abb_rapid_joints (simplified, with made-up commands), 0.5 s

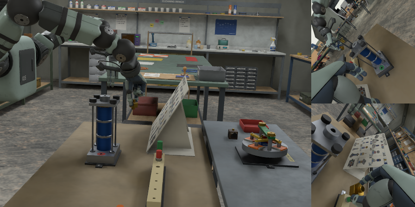R joints 136 32 33 90 13 -40 -80, 550 -157 245, 1 0 -100, 36 93 0, 12, tips 13 22 104, 14 55 105, 5 38 53, -8 36 47. L joints 145 57 46 121 39 -32 -89, 412 173 251, 0 0 -100, -26 97 0, 52, tips 12 -7 105, 20 -71 105, 5 -71 105, -9 -34 55. Torso joints 709. Base. Camera 677 -1355 502, -4 98 -21, 100 5 4
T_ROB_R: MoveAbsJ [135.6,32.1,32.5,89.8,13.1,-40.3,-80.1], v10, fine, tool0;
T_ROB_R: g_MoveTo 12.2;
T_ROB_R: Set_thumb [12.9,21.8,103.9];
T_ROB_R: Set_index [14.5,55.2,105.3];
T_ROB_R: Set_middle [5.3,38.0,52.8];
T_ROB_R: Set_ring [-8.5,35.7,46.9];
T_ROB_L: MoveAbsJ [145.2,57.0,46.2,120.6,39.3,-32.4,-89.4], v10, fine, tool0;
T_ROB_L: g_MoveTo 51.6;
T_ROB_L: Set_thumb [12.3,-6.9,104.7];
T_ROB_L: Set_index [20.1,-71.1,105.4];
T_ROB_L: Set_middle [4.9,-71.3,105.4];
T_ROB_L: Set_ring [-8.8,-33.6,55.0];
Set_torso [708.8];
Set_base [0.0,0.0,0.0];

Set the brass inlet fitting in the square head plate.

T_ROB_R: MoveAbsJ [144.0,29.0,37.7,99.2,11.3,-48.1,-81.3], v300, fine, tool0;
T_ROB_R: g_MoveTo 0.0;
T_ROB_R: Set_thumb [16.1,41.8,97.0];
T_ROB_R: Set_index [15.8,34.8,97.2];
T_ROB_R: Set_middle [5.3,37.5,53.2];
T_ROB_R: Set_ring [-8.5,35.8,46.8];
T_ROB_L: g_MoveTo 52.0;
T_ROB_L: Set_thumb [12.5,-6.5,104.7];
T_ROB_L: Set_index [20.0,-71.6,105.4];
T_ROB_L: Set_middle [4.9,-72.1,105.4];
